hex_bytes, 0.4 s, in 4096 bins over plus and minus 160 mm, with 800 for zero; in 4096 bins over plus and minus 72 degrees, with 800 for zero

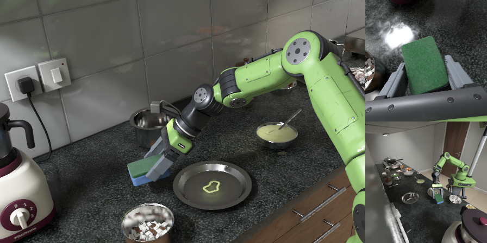R -114 570 813, -68 73 -9, -13 0 99, 69. Camera 1508, -3 48 88, 100 7 0

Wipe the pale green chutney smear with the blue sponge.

48874E4D16E880E937851
